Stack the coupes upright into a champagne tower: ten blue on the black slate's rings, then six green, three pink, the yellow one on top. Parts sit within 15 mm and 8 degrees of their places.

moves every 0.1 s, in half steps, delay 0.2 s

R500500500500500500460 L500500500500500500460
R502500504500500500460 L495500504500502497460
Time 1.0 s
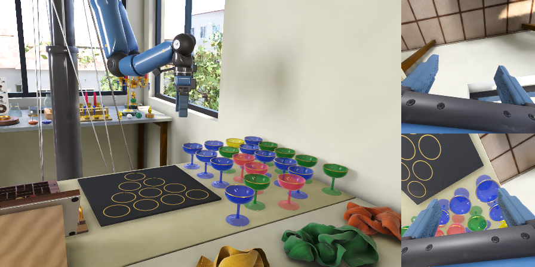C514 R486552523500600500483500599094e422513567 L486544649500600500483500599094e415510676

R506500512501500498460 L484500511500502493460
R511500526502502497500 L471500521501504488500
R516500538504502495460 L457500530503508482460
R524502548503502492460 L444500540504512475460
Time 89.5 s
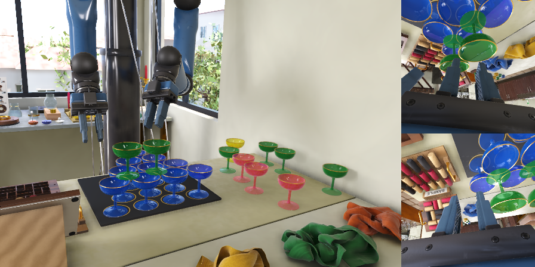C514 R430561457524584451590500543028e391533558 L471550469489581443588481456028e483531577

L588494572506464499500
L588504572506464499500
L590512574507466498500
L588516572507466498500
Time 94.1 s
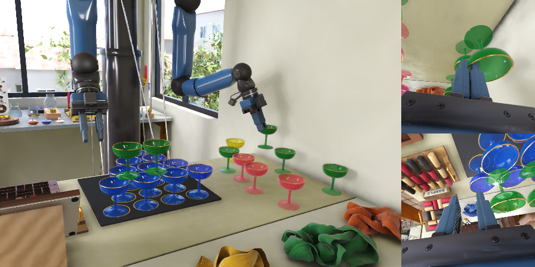C514 R430561457524584451590500543028e391533558 L563566546540590483571481567006e482534606

L408474455500532500500
L404490452500534500500
L402500450500536500500
L404504447500536500500
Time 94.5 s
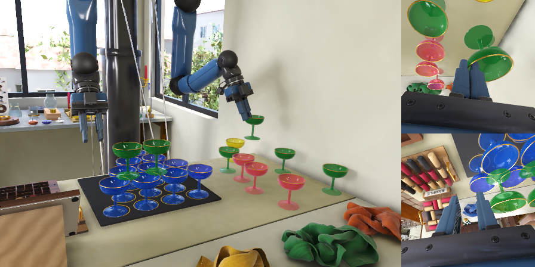C514 R430561457524584451590500543028e391533558 L545557537535590475584481550006e480534610

L406504446499536502500
L405498443499538502500
L407494441500538500500
L408492440500536500500
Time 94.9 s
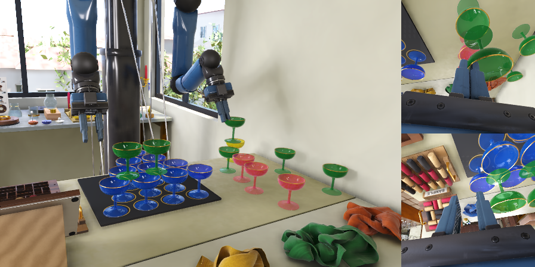C514 R430561457524584451590500543028e391533558 L524557526527590467595481525006e480534614

L408492440499536502500
L409492438499538502500
L408494440500538500500
L407494441500536500500
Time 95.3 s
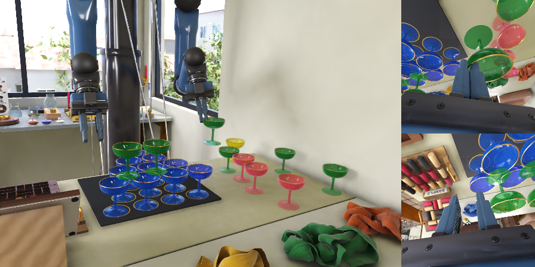C514 R430561457524584451590500543028e391533558 L504556513517590461598481498006e484534610

L405496443500536500500
L405498443500538500500
L407498444499536502500
L419496451499530502500
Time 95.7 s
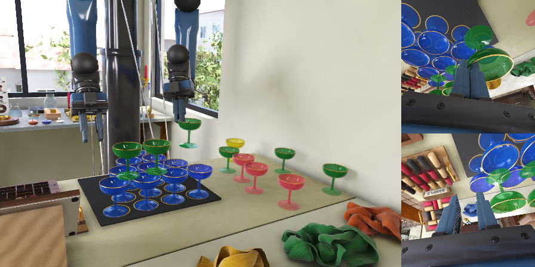C514 R430561457524584451590500543028e391533558 L484555500506590458594480472006e485534599

L436496461500526500500
L457498474500518500500
L477498485499510502500
L488498493
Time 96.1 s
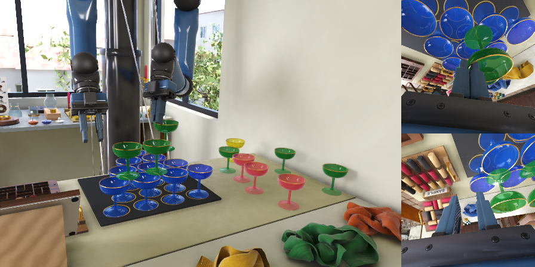C514 R430561457524584451590500543028e391533558 L468554490496591458586481452006e483533588

hold
hold
hold
L502508494500500497500
L503518490
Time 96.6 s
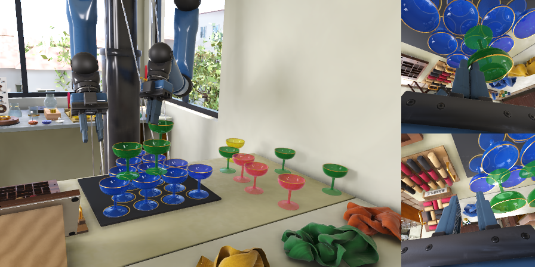C514 R430561457524584451590500543028e391533558 L465554489494590457584481450006e482533586

L500528490
L502534491
L501530496
L500524500500500500522
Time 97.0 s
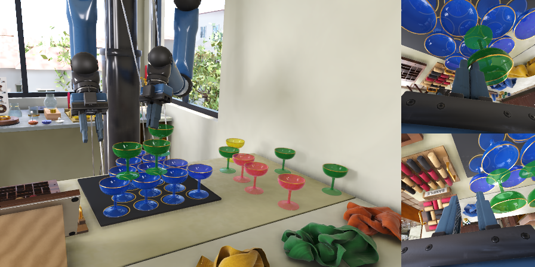C514 R430561457524584451590500543028e391533558 L466558487495590457584480450006e482533586

L500514500
L500504500
hold
hold
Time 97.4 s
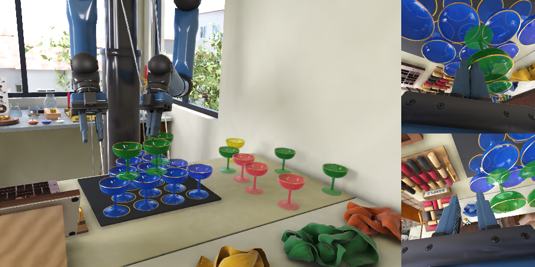C514 R430561457524584451590500543028e391533558 L466564486495590457584480450006e482533587

hold
hold
hold
R510496507500498500500 L500488500
R522494517500496497500 L500476500
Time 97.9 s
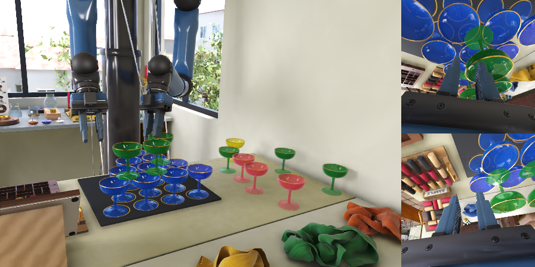C514 R430561457524584451590500543028e391533558 L466564486495590457584480450028e482533587

R541490529501492496500 L504456501500498500500
R558484539501488496500 L515442504500494500500
R571482549504486495500 L547440511499486502500
R579482555504484495500 L578444519499476504500
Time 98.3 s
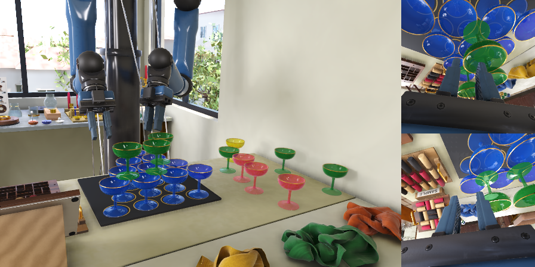C514 R437559462527584452588498547028e389533559 L467557487496590457585480451028e482533586

R582480558501484496500 L597458524500470507500
R582482558501484496500 L606472526497468508500
R583484559504482495500 L608484527498466506500
R583486559504482495500 L608492527498464506500
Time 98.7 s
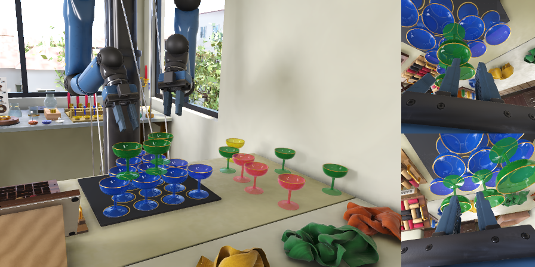C514 R454555474535583457582495557028e385533557 L484546491500590456593484467028e484533586

R583490559502482497500 L609502525496466505500
R582496558502482497500 L611510527495466504500
R583502559502482497500 L611516527495464504500
R585508557502482497500 L608520527495466504500
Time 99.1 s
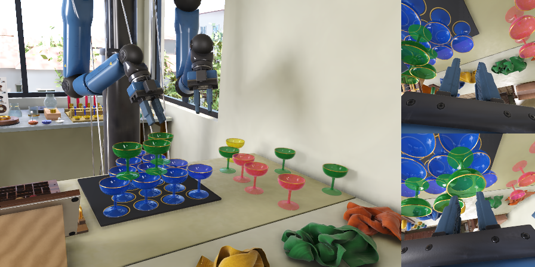C514 R473553487542583463573492567028e385534550 L508545497508589455599488493028e488534590

R583514556502482497500 L608526527495466504500
R582520555504482495500 L608530527496466502500
R583528553504482495500 L609528525494466501500
R581534552502482497500 L609524525494466501500
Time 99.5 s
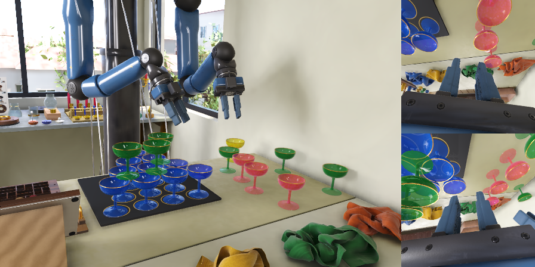C514 R491555500548582471564490576028e392534544 L532550503516587454598492519028e490534594

R580538551502482497500 L608522527494464501500
R578540549504482495500 L609522525494464501500
R576542548505482496500 L611520527494466501500
R575542547505482496500 L608518527492466501500
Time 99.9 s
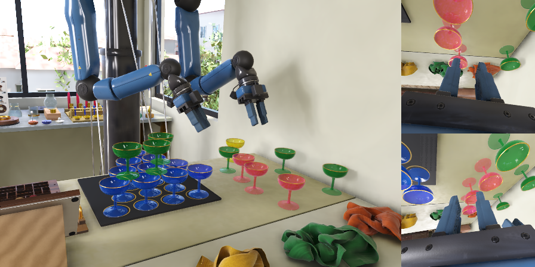C514 R509563511554582479553487584028e401534541 L556556509527586456589495545028e493534593

R565536540505486496500 L591516522492470501500
R550528530505488496500 L571512516494476501500
R533518520502492497500 L547508511497484500500
R519510512502496497500 L527506508500490500500
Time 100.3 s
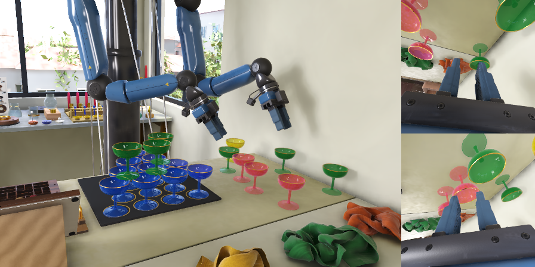C514 R524571521557581488542483589028e411533540 L578560514535584459577499564028e499532590

R506504505501498498500 L513502503
R502500501 L503498500
L500498500498500499500
hold
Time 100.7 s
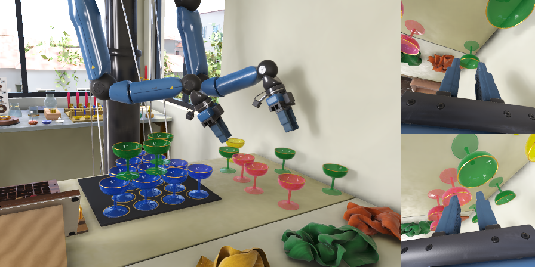C514 R528573524559580491539481590028e414533540 L584561516538584461572500569028e503532589

hold
R502512497
R505528496
R507542498
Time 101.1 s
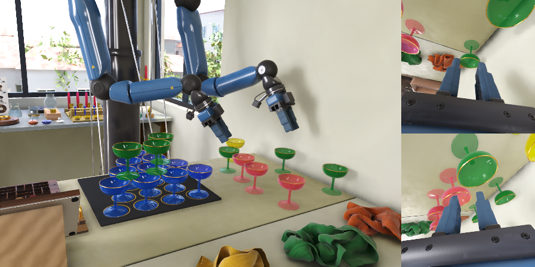C514 R528574524559580491539481590028e414533540 L584560516538584460572500569028e502532589

R504548498
R501544498
R500532500500500500472
R500518500
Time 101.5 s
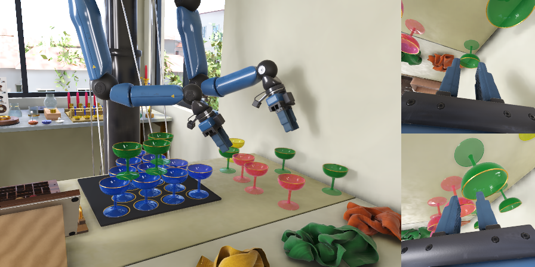C514 R529583523559580491539481590028e416532540 L584561516538584460572500569028e502532589

R500508500
hold
hold
hold
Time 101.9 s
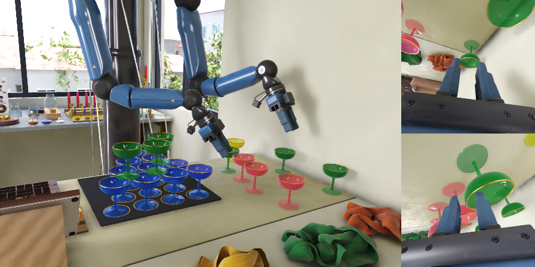C514 R530587523559580491539481590024e416532540 L584560516538584460572500569028e502532589

hold
hold
hold
R499488502 L504502495501502498500
R499476502 L508504489501504498500
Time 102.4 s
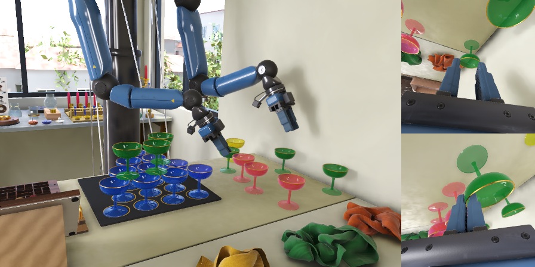C514 R530587523559580491539481590007e416532540 L584561516538584460572500569028e502532589

R498456499 L513508483502506497500
R495436496 L519512475504508495500
R488416493 L524514468505510494500
R478404489500502500500 L528514463503510492500
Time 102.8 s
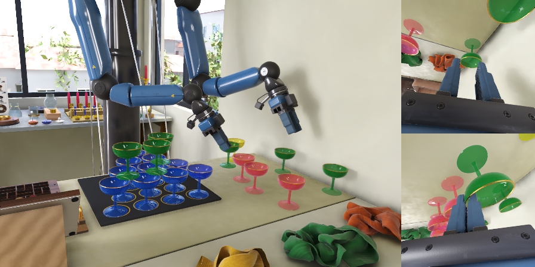C514 R529580523559580491539481590007e415533540 L586562513538584460575497566028e504531587

R465404480500504500500 L529514462502510494500
R451410472501506498500 L528516463502512494500
R437424464501508498500 L528516463502512494500
R426438456500510500500 L530514465502510494500
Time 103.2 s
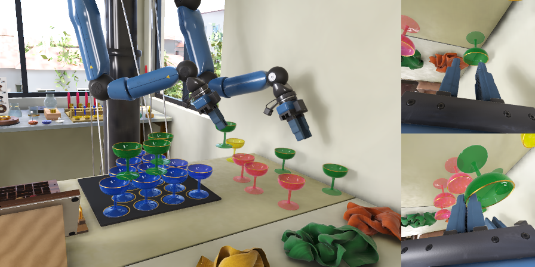C514 R523560519559580490541481589007e413533539 L592566504539583459580492560028e510528582

R418452450500510500500 L530514465502510494500
R416460446500510500500 L529514462502512494500
R415464443500512500500 L529514462502512494500
R416466438500512500500 L530514465502510494500
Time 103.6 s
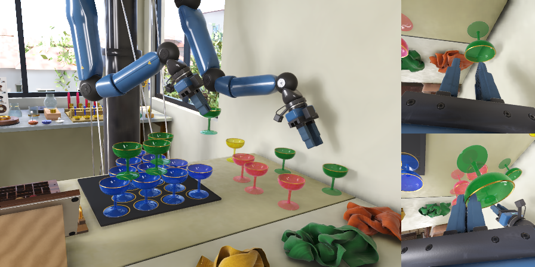C514 R506547509558580487547481586007e405534540 L599570496539582458584487553028e516524576

R417468434499512502500 L525512471502508494500
R418468432499512502500 L518508476502508494500
R418470432500512500500 L512506484501506496500
R417474434500514500500 L507504490
